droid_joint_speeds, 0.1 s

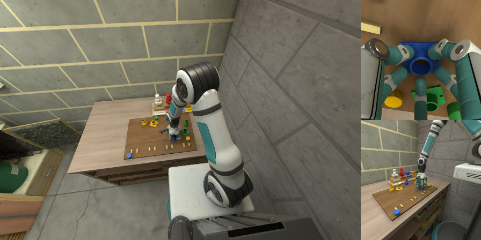R joints -22 38 120 0 22 61, 463 167 44, 0 0 -100, 78 -63 0, 40, tips 0 -28 147, 27 -9 146, 17 23 147, -17 23 147, -26 -9 147. Torso joints 760. Base. Head -7 54. Camera 15 180 876, 58 -7 -81, -12 -99 0

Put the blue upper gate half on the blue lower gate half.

[-0.01, 0.04, -0.02, 0.00, -0.02, 0.01, 0.74, 0.000, 0.000, 0.000, 0.000, 0.000, 0.000, 0.000, 0.000, 0.000, 0.000, 0.000, 0.000, 0.000, 0.000, 0.000, -0.001, 0.000, 0.000, 0.00, 0.00, 0.00]
